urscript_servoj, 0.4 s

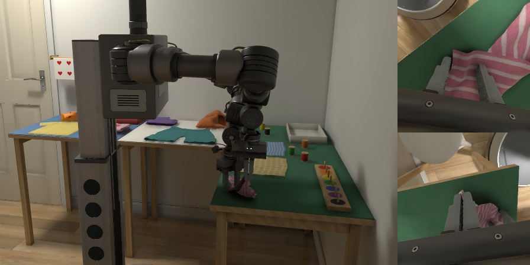R joints 92 22 -115 113 -67 -7 98, 441 -162 873, 0 0 -100, -99 14 0, 2. L joints 76 -5 -114 92 -68 -15 131, 393 -15 774, 1 0 -100, 83 55 1, 40. Torso joints 765. Base. Camera 315 -1356 1332, -3 97 -25, 100 4 1
servoj([1.6088, 0.3821, -1.9993, 1.9804, -1.1758, -0.1231, 1.7077]) # right
rq_move(251) # right
servoj([1.3263, -0.0932, -1.9823, 1.6040, -1.1953, -0.2652, 2.2860]) # left
rq_move(163) # left
set_torso([0.765])
set_base([0.000, 0.000, 0.0000])

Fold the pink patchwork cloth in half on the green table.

servoj([1.6092, 0.3824, -1.9992, 1.9795, -1.1758, -0.1222, 1.7065]) # right
rq_move(255) # right
servoj([1.3233, -0.0828, -1.9819, 1.5979, -1.1837, -0.2605, 2.2673]) # left
rq_move(181) # left
set_base([0.000, 0.000, -0.0004])
